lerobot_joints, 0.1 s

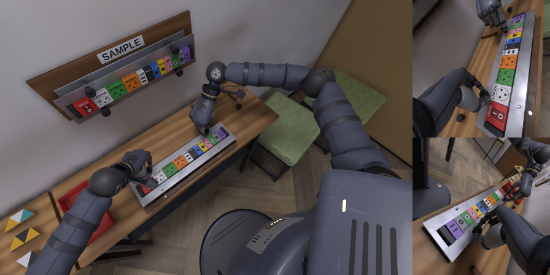R joints 92 31 -94 81 127 -74 -73, 520 -68 66, 0 0 -100, -45 89 0, 7, tips 18 33 124, 19 65 125, 7 45 63, -10 43 56, -22 42 51. L joints 81 65 -81 120 77 -57 17, 490 191 66, 0 0 -100, -76 65 0, 7, tips 19 -32 124, 15 -63 126, 7 -45 63, -10 -43 56, -22 -42 51. Torso joints 547. Base. Camera 181 132 711, 41 -25 -88, -54 -84 -2
{"right_j1.pos": 91.8, "right_j2.pos": 31.1, "right_j3.pos": -93.9, "right_j4.pos": 80.8, "right_j5.pos": 127.2, "right_j6.pos": -74.0, "right_j7.pos": -73.2, "right_grip.pos": 7, "right_thumb_x.pos": 17.7, "right_thumb_y.pos": 32.9, "right_thumb_z.pos": 123.8, "right_index_x.pos": 19.3, "right_index_y.pos": 64.6, "right_index_z.pos": 125.4, "right_middle_x.pos": 6.7, "right_middle_y.pos": 44.8, "right_middle_z.pos": 62.8, "right_ring_x.pos": -10.0, "right_ring_y.pos": 42.8, "right_ring_z.pos": 55.7, "right_little_x.pos": -21.9, "right_little_y.pos": 41.7, "right_little_z.pos": 50.9, "left_j1.pos": 81.2, "left_j2.pos": 64.6, "left_j3.pos": -80.8, "left_j4.pos": 120.4, "left_j5.pos": 76.9, "left_j6.pos": -57.2, "left_j7.pos": 17.4, "left_grip.pos": 8, "left_thumb_x.pos": 19.2, "left_thumb_y.pos": -31.7, "left_thumb_z.pos": 124.0, "left_index_x.pos": 15.4, "left_index_y.pos": -63.1, "left_index_z.pos": 125.6, "left_middle_x.pos": 6.6, "left_middle_y.pos": -45.3, "left_middle_z.pos": 62.5, "left_ring_x.pos": -10.4, "left_ring_y.pos": -42.9, "left_ring_z.pos": 56.0, "left_little_x.pos": -22.1, "left_little_y.pos": -41.7, "left_little_z.pos": 50.7, "t1.pos": 547.0, "forward.pos": 0.0, "left.pos": 0.0, "turn_left.pos": 0.0}

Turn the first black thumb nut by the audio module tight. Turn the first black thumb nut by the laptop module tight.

{"right_j1.pos": 92.0, "right_j2.pos": 31.4, "right_j3.pos": -93.9, "right_j4.pos": 81.4, "right_j5.pos": 127.2, "right_j6.pos": -74.0, "right_j7.pos": -72.6, "right_grip.pos": 0, "right_thumb_x.pos": 17.8, "right_thumb_y.pos": 31.9, "right_thumb_z.pos": 123.8, "right_index_x.pos": 18.3, "right_index_y.pos": 64.6, "right_index_z.pos": 125.4, "right_middle_x.pos": 6.7, "right_middle_y.pos": 44.8, "right_middle_z.pos": 62.7, "right_ring_x.pos": -10.2, "right_ring_y.pos": 43.0, "right_ring_z.pos": 55.4, "right_little_x.pos": -21.3, "right_little_y.pos": 41.1, "right_little_z.pos": 51.1, "left_j1.pos": 81.4, "left_j2.pos": 64.6, "left_j3.pos": -80.7, "left_j4.pos": 120.5, "left_j5.pos": 77.4, "left_j6.pos": -57.4, "left_j7.pos": 17.0, "left_grip.pos": 0, "left_thumb_x.pos": 19.2, "left_thumb_y.pos": -30.7, "left_thumb_z.pos": 124.0, "left_index_x.pos": 15.4, "left_index_y.pos": -64.1, "left_index_z.pos": 125.6, "left_middle_x.pos": 6.6, "left_middle_y.pos": -45.4, "left_middle_z.pos": 62.6, "left_ring_x.pos": -10.7, "left_ring_y.pos": -42.3, "left_ring_z.pos": 55.8, "left_little_x.pos": -21.7, "left_little_y.pos": -41.7, "left_little_z.pos": 50.5, "t1.pos": 547.1, "forward.pos": 0.0, "left.pos": 0.0, "turn_left.pos": 0.0}
